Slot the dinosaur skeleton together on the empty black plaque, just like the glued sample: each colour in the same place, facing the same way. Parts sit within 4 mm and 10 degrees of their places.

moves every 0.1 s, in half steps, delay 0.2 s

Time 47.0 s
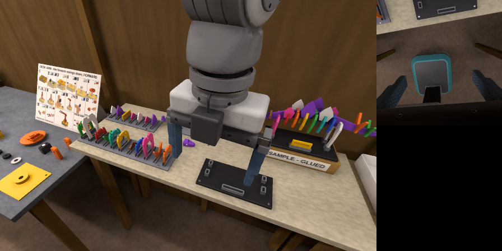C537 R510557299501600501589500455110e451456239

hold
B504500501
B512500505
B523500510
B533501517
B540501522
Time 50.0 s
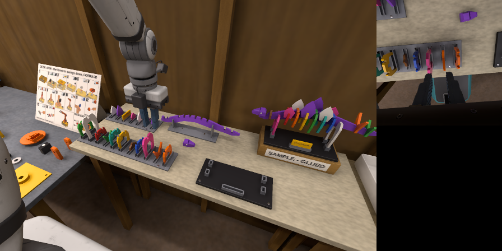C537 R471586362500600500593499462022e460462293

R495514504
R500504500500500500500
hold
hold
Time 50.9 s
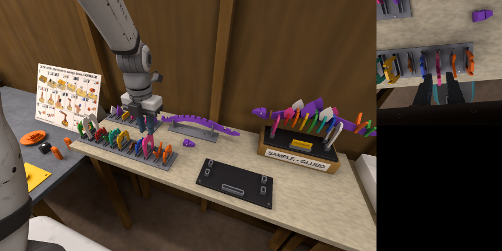C537 R467594364500600500593500462022e460466302

R500534500
R500520500
hold
hold
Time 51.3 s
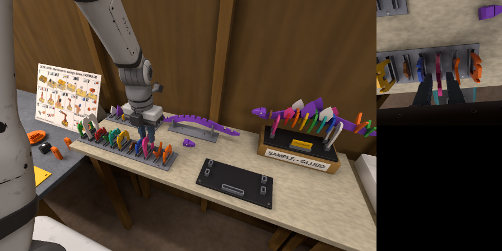C537 R467603363500600500592500462022e460470308

R500500500500500500478
R500500500
hold
hold
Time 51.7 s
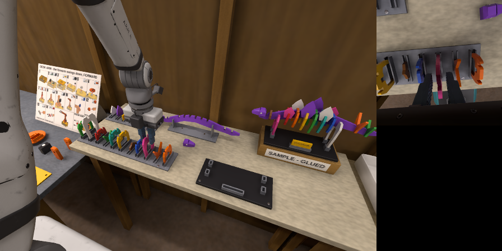C537 R467603363500600500592500462022e460470308

hold
hold
hold
hold
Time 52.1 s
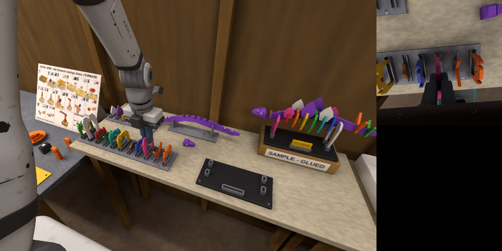C537 R467603363500600500592500462006e460469308

R500478500
R500452500
R503426499
R508416495
R525430490
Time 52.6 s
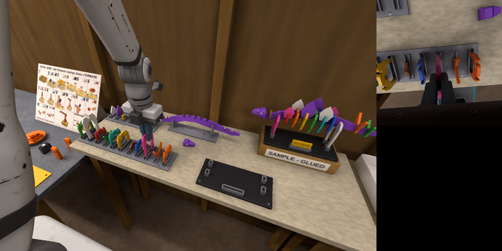C537 R467596363500600501593500462005e460466301

R544452483
R570482476
R589504469
R598514465500500500500
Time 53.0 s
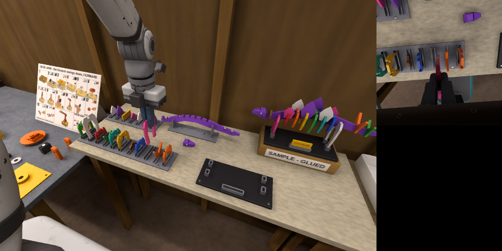C537 R474583361500600501593501462005e462462292

R599516464
R600518462
R602518463
R598522465
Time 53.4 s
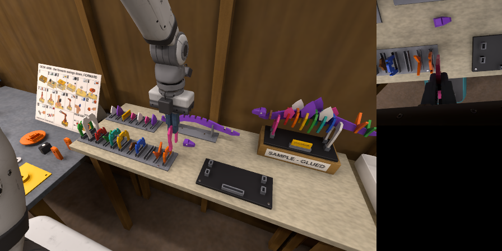C537 R495586353499600501592501462005e470463291

R590528467
R564536477
R536540488
R515530495
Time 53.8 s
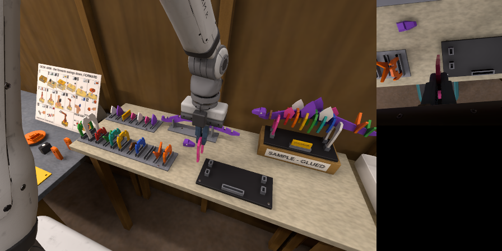C537 R515591346499600501592501462005e480466293

R504514498
hold
hold
hold
